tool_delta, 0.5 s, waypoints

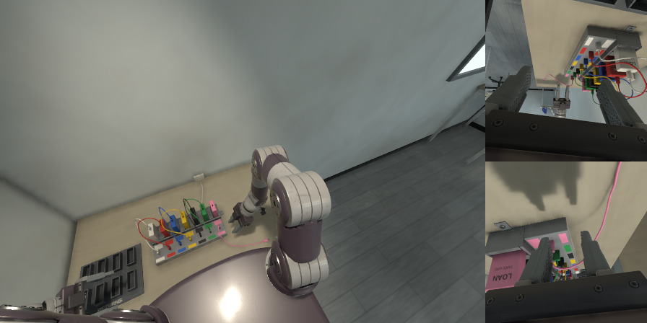R -42 833 329, -47 86 -20, 38 -1 -92, 42. L -434 722 67, 55 73 40, -46 -13 88, 94. Base. Camera 914, 0 75 66, 100 0 0

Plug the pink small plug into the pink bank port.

R563565472499603513500 L501500500 B500500500
